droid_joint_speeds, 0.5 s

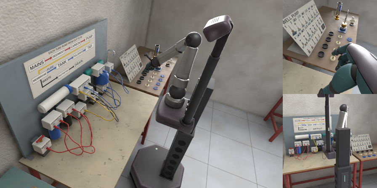R joints 85 14 49 130 78 -23 -27, 393 -295 340, 48 0 -88, -1 -100 0, 72, tips 15 -12 123, 15 106 123, 6 44 74, -10 40 66, -22 39 60. Torso joints 779. Base. Camera 44 1063 1161, 19 -76 -62, -93 -35 14

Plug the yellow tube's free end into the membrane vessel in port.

[0.18, 0.13, -0.06, -0.07, -0.41, 0.11, 0.18, 0.25, 0.000, 0.000, 0.000, 0.000, 0.000, 0.000, 0.000, 0.000, 0.000, 0.000, 0.000, 0.000, 0.000, 0.000, 0.000, 0.000, 0.000, 0.000, 0.000]
